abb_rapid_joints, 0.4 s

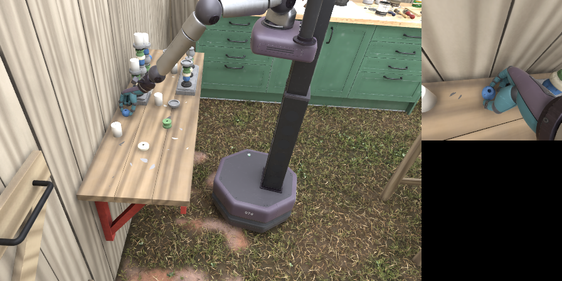R joints -45 92 -25 59 21 -7 57, 652 339 823, 11 39 -91, 96 -29 0, 22, tips 15 21 125, 15 72 125, 6 43 74, -10 40 66, -22 39 60. Torso joints 889. Base. Camera 32 1362 1625, 16 -75 -64, -97 -25 6
MoveAbsJ [-44.8,92.5,-24.6,59.2,20.6,-7.1,57.4], vmax, fine, tool0;
g_MoveTo 21.8;
Set_thumb [15.1,20.7,124.5];
Set_index [15.2,71.8,125.4];
Set_middle [6.5,43.3,74.3];
Set_ring [-9.8,40.2,66.4];
Set_little [-21.7,38.8,60.1];
Set_torso [888.9];
Set_base [0.0,0.0,0.0];

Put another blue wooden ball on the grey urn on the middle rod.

MoveAbsJ [-45.7,90.3,-24.4,62.6,20.7,-7.8,57.5], vmax, fine, tool0;
g_MoveTo 4.7;
Set_thumb [15.6,29.4,123.2];
Set_index [15.7,63.0,124.2];
Set_middle [6.5,43.3,72.3];
Set_ring [-9.8,40.2,64.4];
Set_little [-20.6,38.8,58.1];
Set_base [0.1,0.0,0.0];
